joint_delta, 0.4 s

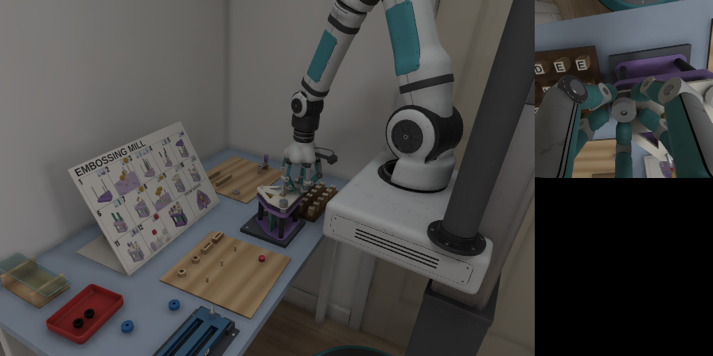R joints 18 18 139 1 23 -52, 383 -104 143, 0 1 -100, 84 54 0, 33, tips 0 -25 147, 24 -7 147, 14 20 146, -15 20 146, -24 -8 147. Torso joints 721. Base. Camera -65 792 686, 47 -75 -46, -83 -55 5

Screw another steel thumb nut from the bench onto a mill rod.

R498501499491503019500t500500500i499500500m500500500r501499500l500500500 B500500500
